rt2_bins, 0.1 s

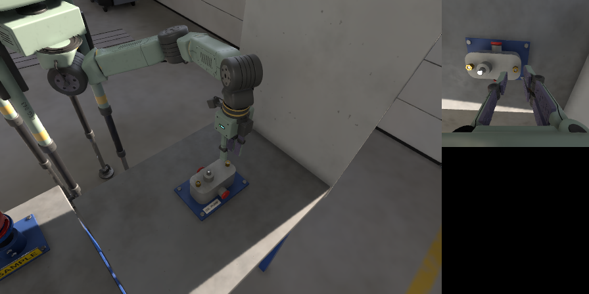R 806 55 968, 0 0 -100, 20 98 0, 31. Base. Camera 1012 -368 1501, -32 59 -74, 83 55 7

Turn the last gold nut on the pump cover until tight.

0 128 128 136 128 128 128 127 128 128 128
